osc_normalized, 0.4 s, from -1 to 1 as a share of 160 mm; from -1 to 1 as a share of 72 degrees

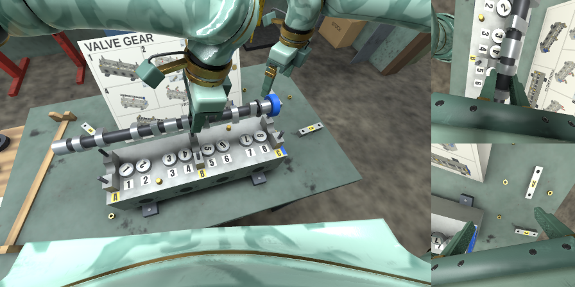R 534 -205 166, -1 0 -100, 69 -72 0, 108. L 369 27 219, -3 23 -97, 98 19 1, 23. Base. Head -3 61. Camera 147 -4 519, 48 -3 -87, -6 -100 0

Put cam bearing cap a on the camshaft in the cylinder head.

[0.308, -0.209, -0.307, 0.002, -0.002, 0.531, -0.96, -0.054, -0.225, -0.230, 0.003, -0.002, 0.017, 0.99, 0.000, 0.000, 0.000, 0.000, 0.000]
